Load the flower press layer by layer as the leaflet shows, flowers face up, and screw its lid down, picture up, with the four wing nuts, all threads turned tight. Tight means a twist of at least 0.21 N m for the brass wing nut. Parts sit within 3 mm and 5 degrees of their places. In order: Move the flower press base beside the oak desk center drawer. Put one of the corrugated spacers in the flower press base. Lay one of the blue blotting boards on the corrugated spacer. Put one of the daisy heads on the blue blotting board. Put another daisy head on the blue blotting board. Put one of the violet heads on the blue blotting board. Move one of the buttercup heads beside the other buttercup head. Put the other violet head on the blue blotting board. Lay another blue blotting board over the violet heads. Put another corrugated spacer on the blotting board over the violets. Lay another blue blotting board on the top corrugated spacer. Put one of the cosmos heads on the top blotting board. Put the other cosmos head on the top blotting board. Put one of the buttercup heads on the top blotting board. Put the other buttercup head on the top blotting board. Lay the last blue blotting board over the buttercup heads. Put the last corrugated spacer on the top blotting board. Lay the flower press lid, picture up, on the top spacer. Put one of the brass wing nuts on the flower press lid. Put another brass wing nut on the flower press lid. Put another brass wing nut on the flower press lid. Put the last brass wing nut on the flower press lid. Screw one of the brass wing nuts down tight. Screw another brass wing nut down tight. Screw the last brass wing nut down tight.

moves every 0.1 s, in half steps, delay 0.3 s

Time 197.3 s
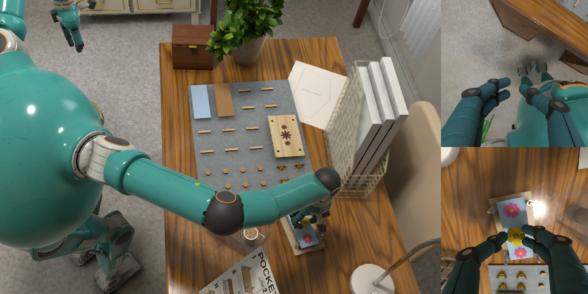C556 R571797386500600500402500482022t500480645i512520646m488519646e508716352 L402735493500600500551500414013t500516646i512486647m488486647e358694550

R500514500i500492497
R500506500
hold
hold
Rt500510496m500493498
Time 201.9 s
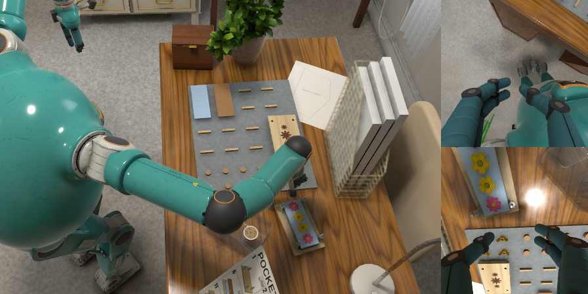C556 R552793415498600509401499486066t500457646i512541646m488541646e507714353 L402735493500600500551500414013t500516646i512486647m488486647e358694550

R434500601515506504500
R433504600513506505500
R432500603515506504500
R433500600514506503500
R433500600514506503500e523522555
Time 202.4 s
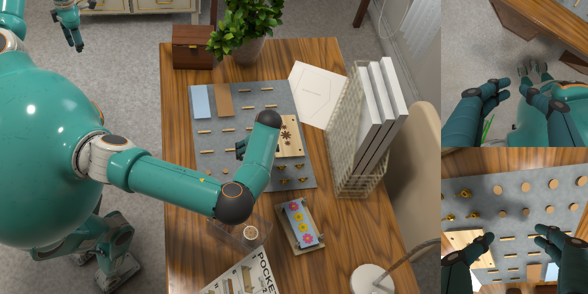C556 R533793443495598521400497492067t500457646i512541646m488541646e512718360 L402735493500600500551500414013t500516646i512486647m488486647e358694550

R432502603514506503500
R432502603514506503500
R431502601514506503500
R431500601514504503500
R433502600513504501500
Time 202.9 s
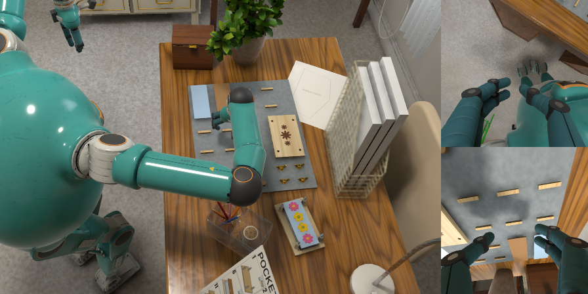C556 R516793467495594532400495496067t500457646i512541646m488541646e519726374 L402735493500600500551500414013t500516646i512486647m488486647e358694550

R436508598511504502500e502530591
R444518585508504502500
R455526565507504500500
R472530541
R485526520503500501500
